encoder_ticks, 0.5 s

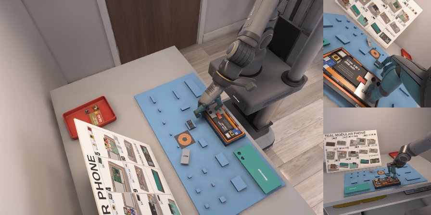R joints -7 -11 26 136 -27 22 59, 378 182 853, -1 12 -99, 100 0 -1, 33, tips 13 8 92, 13 70 92, 6 37 62. Torso joints 410. Base. Camera 684 509 1490, -23 -54 -81, -89 45 -4
1968,1918,2342,3599,1740,2297,2718,33,13,8,92,13,70,92,6,37,62,410,0,0,2048

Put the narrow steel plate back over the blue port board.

1964,1910,2337,3598,1748,2301,2709,33,13,8,92,13,70,93,6,36,62,410,0,0,2048
